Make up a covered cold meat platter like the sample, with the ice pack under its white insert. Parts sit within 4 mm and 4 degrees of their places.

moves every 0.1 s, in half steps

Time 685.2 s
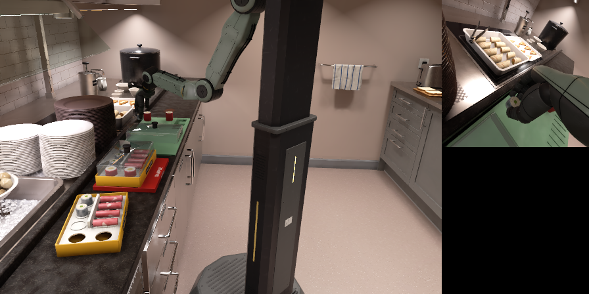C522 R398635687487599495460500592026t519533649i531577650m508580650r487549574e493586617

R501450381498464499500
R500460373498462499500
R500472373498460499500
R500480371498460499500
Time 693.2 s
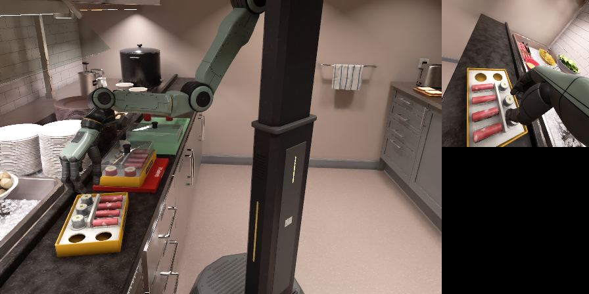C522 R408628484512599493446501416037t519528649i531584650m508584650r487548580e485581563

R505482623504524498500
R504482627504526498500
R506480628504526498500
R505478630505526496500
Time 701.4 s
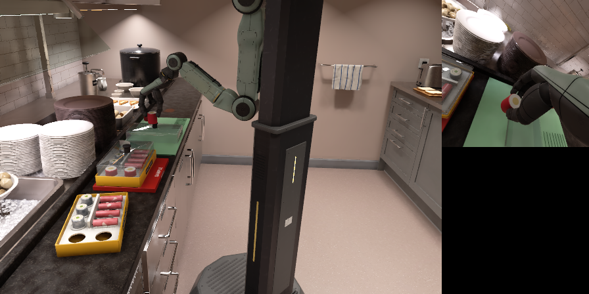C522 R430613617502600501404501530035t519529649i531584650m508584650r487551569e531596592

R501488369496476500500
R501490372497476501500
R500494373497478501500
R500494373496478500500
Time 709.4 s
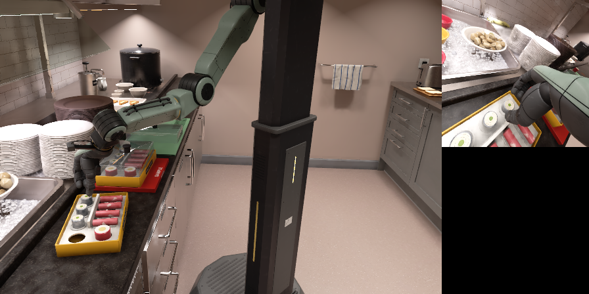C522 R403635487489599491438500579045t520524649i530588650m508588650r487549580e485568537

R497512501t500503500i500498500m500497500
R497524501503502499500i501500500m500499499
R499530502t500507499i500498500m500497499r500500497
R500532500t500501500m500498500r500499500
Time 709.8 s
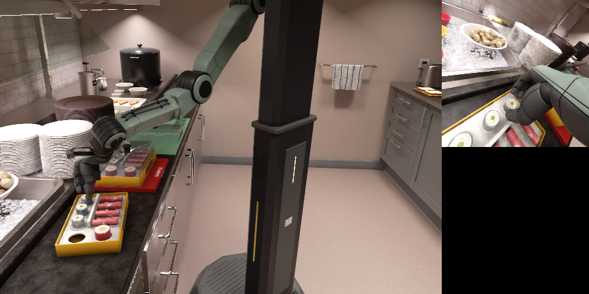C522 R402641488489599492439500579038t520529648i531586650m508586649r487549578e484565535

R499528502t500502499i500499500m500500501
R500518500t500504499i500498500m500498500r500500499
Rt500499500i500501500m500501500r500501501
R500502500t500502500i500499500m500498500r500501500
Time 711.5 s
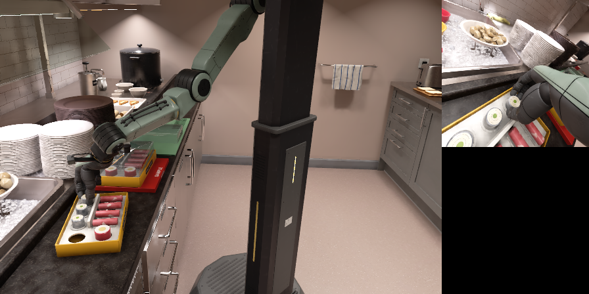C522 R402644488489599492439500579028t520532648i530580650m508580649r487549577e483564534

Rt500503500m500498500
Rr500501497
Ri500498499m500497499
Rt500504499
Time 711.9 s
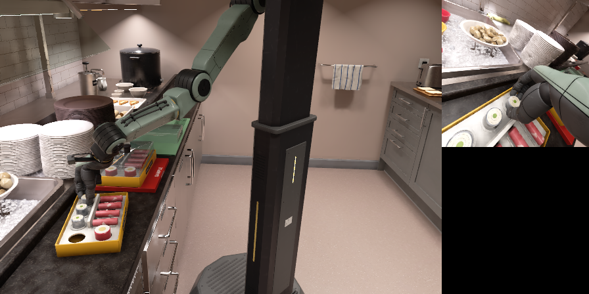C522 R402644488489599492439500579028t520532649i531579650m508579650r487549574e483564534

hold
R500494500
R500486500
R497488501
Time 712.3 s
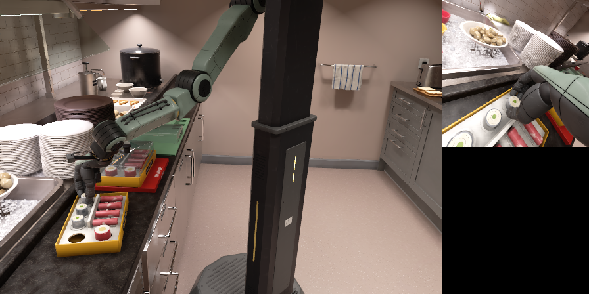C522 R402642488489599492439500579027t520533649i531579649m508579650r487550574e483564535

R497494501
hold
R500498500
hold
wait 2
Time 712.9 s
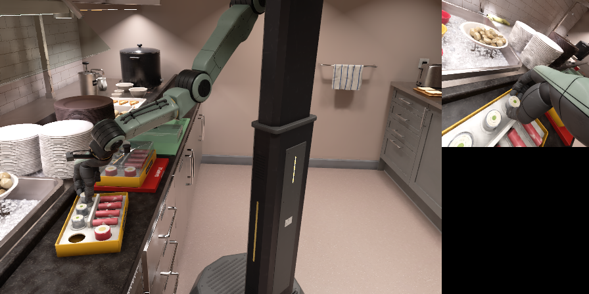C522 R402642488489599492439500579027t520533649i531579649m508579650r487550574e483564535

R500508500i500498500r500500499
R498516499
R498512499m500497499r500500499
hold
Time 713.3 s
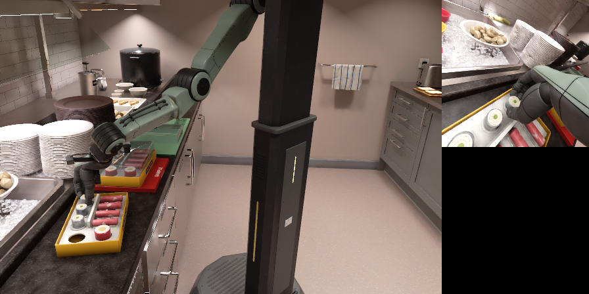C522 R402644488489599492439500579027t520533649i531579650m508579650r487550573e482563534

hold
Rm500498500
Rt500501500i500499500m500499500
Rt500499500i500501500m500501500
hold
Rt500499500i500501500m500501500
Rt500499500i500502500m500501500
Rt500497500i500503500m500503500
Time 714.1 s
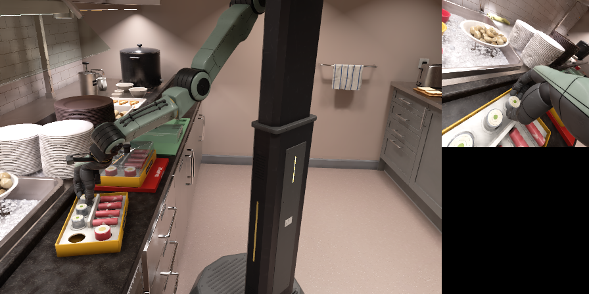C522 R402644488489599492439500579030t519531649i531580650m508580650r487549573e482563534

hold
Rr500500502
Ri500501500m500501500r500499504
Rr500499505
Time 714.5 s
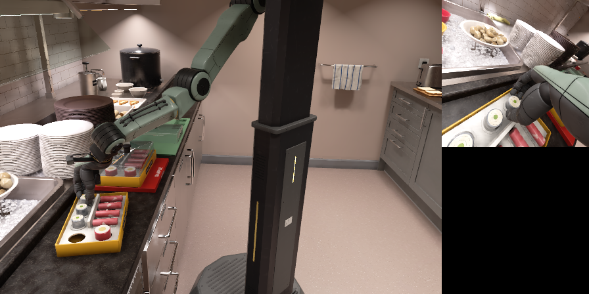C522 R402644488489599492439500579035t519529649i531583650m508583650r487549576e482563534

Rr500499504
Rr500500503
hold
hold
R500480500
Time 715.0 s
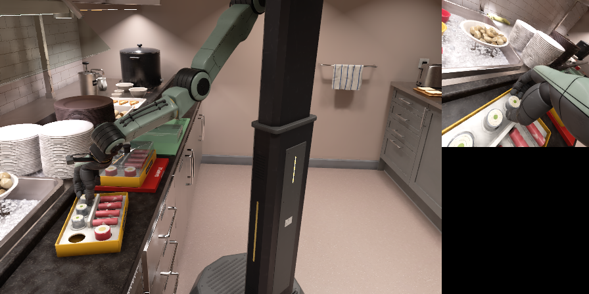C522 R402644488489599492439500579036t519528649i531583650m508583650r487549579e482563534

R500458504
R497448520
R497448543503500499500
R493452569
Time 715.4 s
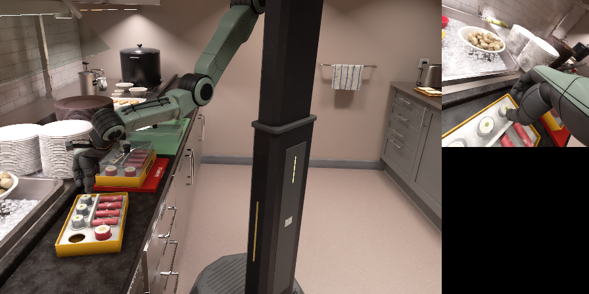C522 R401634492489599493439499579036t519528649i531583650m508583650r487549579e485569539

R489460590504500498500
R489466606507500497500i500501500
R487470621
R489478629506502499500
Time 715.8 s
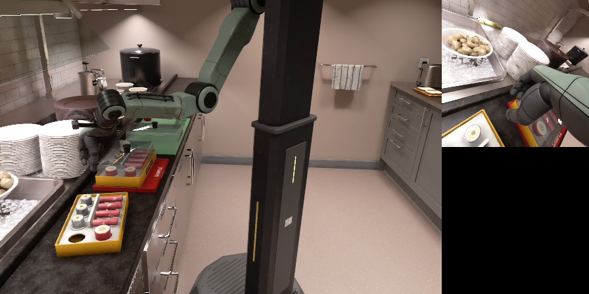C522 R399625514491599495439498579036t519528649i531584650m508583650r487549579e489579554

R492484636505502496500
R493488634505502496500
R495494635
R497500634504502498500
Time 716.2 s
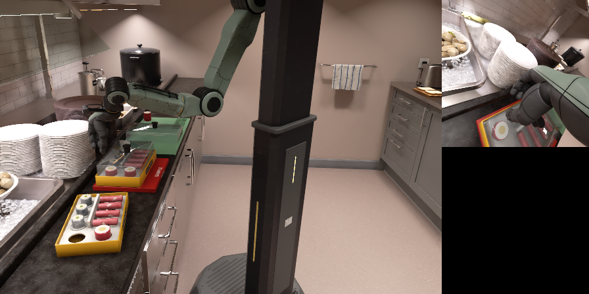C522 R397623544493600497440498580036t519528649i531584650m508583650r487549579e494587569

R499502635502502497500
R498504633
R500506634501502498500
R501506632
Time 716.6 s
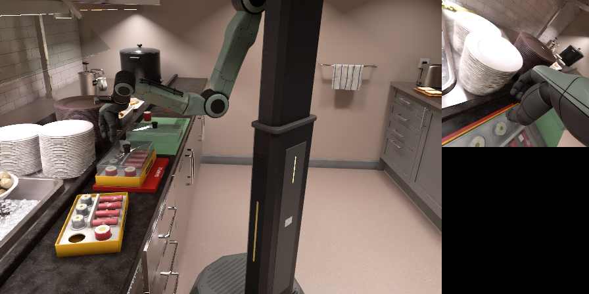C522 R397623574495600497440499580036t519528649i531584650m508583650r487549579e499591581

R501506632504500498500
R501506632
R499506631503502499500
R501510632503502499500
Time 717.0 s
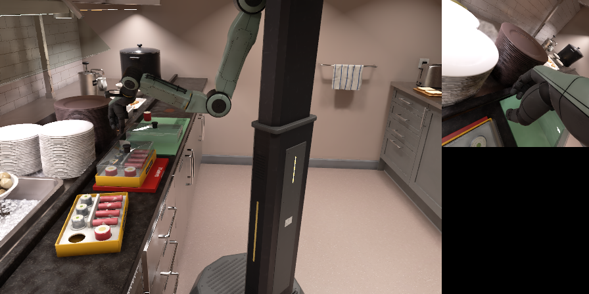C522 R397625603497600498440499580036t519528649i531584650m508583650r487549579e503592590

R501510632
R501510632504500500500
R501510632
R502512630504502500500
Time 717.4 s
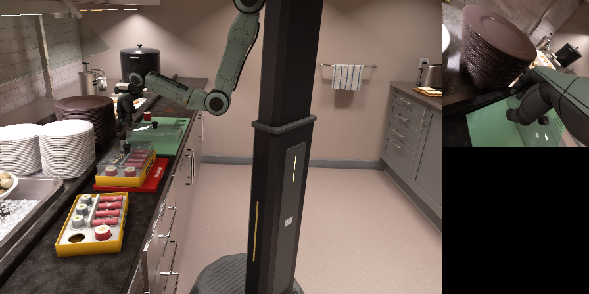C522 R398627633497600500440499580036t519528649i531584650m508583650r487549579e503592597

R502512630
R502514630
R501514632504500500500
R501514632
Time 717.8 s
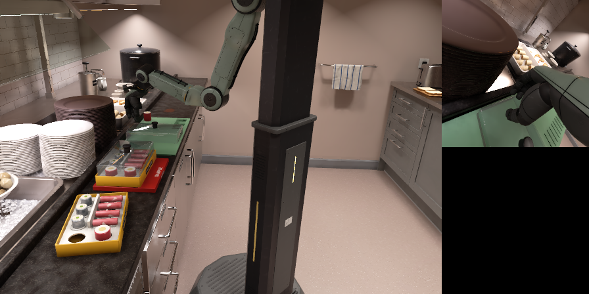C522 R398630662498600501441498580036t519528649i531584650m508583650r487549579e498590606

R501512632503500502500
R501512632
R501512632503498502500
R501510632
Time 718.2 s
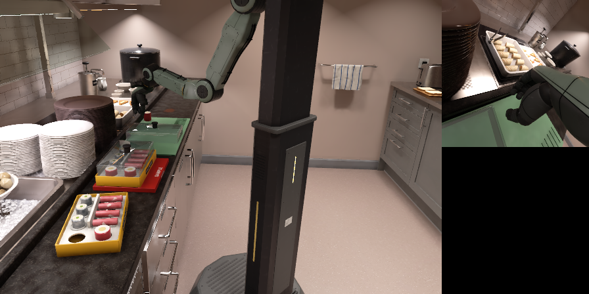C522 R399633692497600502440497580036t519528649i531584650m508583650r487549579e492585619

R502510630505500503500
R501508620505500503500
R501506606503498502500
R501504583
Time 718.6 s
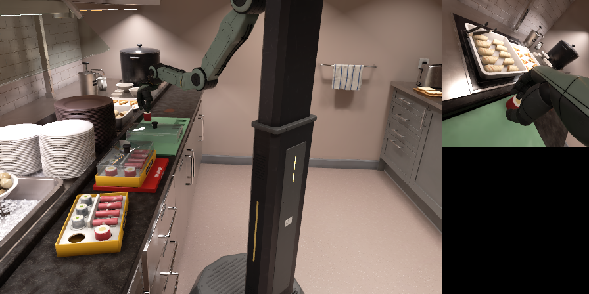C522 R400635719496600504439495579036t519528649i531584650m508583650r487549579e486575636

R500504557503500502500
R499502532
hold
hold
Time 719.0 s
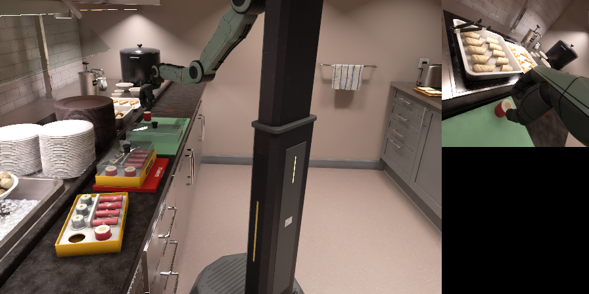C522 R400636728496600505439493579036t519528649i531584650m508583650r487549579e483570642

R498500499
hold
hold
hold
hold
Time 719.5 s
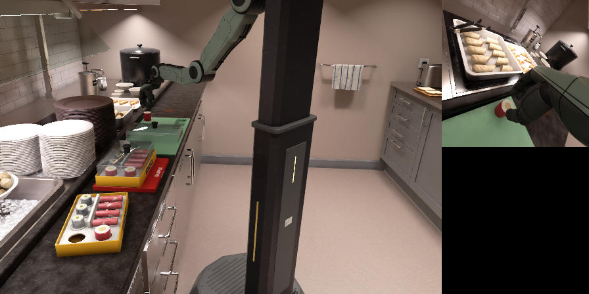C522 R400636728495600505439493579036t519528649i531584650m508583650r487549579e483570641

hold
hold
R498500499
hold
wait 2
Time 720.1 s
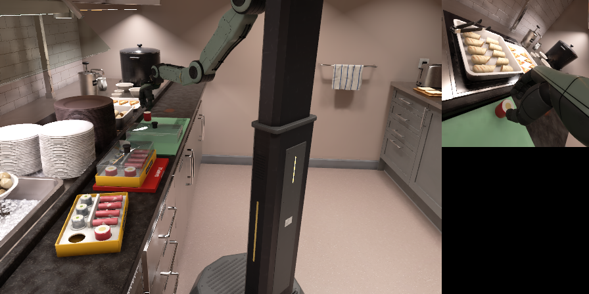C522 R400636727495600505439493579036t519528649i531584650m508583650r487549579e483570641

R500512500t500496500i500503500m500504500
R498524499t500495500i500505500m500506500
R498530499
R498532499
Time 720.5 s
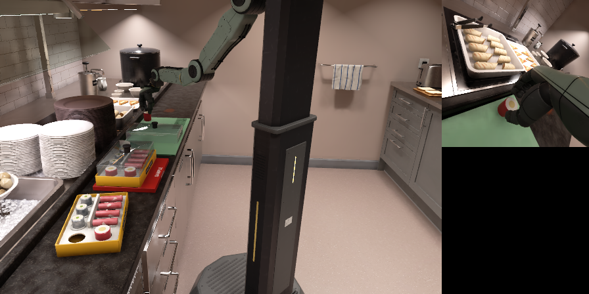C522 R399641727496600505439493579046t519524649i531589650m509589650r487549579e483569642

R501526498
R501518498
R500510500
hold
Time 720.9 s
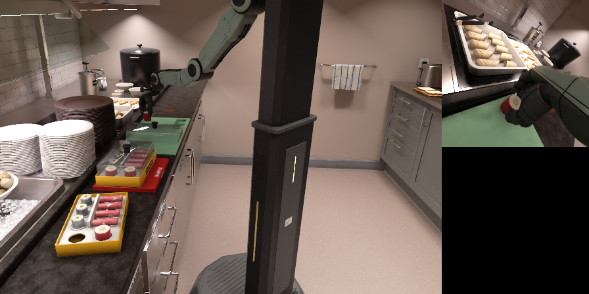C522 R399645727495600505439493579046t519524649i531589650m509589650r487549579e482568643

hold
Rt500503500i500499500m500498500
Rt500506500i500496500m500495500
hold
Rt500505500i500496500m500495500
Rt500499500i500496500m500499500
